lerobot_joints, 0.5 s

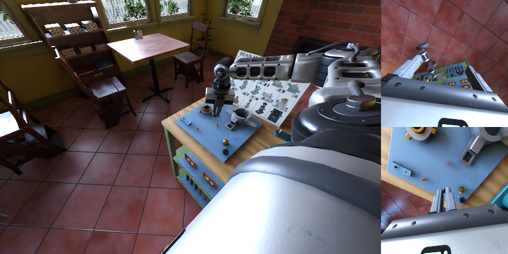R joints 64 83 -79 99 -96 75 -117, 375 -458 921, 1 0 -100, -73 -68 -1, 7. L joints 69 62 -68 124 -96 98 -61, 359 240 1004, -1 0 -100, 87 -50 -1, 110. Torso joints 470. Base. Head -42 47. Camera 99 -53 1343, 51 -46 -73, -67 -74 0
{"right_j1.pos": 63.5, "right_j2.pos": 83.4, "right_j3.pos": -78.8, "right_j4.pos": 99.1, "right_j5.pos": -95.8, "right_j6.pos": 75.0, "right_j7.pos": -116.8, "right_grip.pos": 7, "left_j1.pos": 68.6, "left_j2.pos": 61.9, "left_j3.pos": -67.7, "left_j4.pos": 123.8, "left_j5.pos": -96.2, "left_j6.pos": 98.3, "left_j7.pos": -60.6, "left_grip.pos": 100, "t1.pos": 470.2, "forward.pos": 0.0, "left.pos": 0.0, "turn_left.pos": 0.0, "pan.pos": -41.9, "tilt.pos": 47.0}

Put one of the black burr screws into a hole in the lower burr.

{"right_j1.pos": 66.0, "right_j2.pos": 110.8, "right_j3.pos": -79.9, "right_j4.pos": 114.5, "right_j5.pos": -87.6, "right_j6.pos": 75.4, "right_j7.pos": -119.6, "right_grip.pos": 0, "left_j1.pos": 68.6, "left_j2.pos": 61.9, "left_j3.pos": -67.7, "left_j4.pos": 123.8, "left_j5.pos": -96.3, "left_j6.pos": 98.3, "left_j7.pos": -60.6, "left_grip.pos": 100, "t1.pos": 470.6, "forward.pos": -0.1, "left.pos": 0.0, "turn_left.pos": 0.0, "pan.pos": -41.9, "tilt.pos": 47.0}
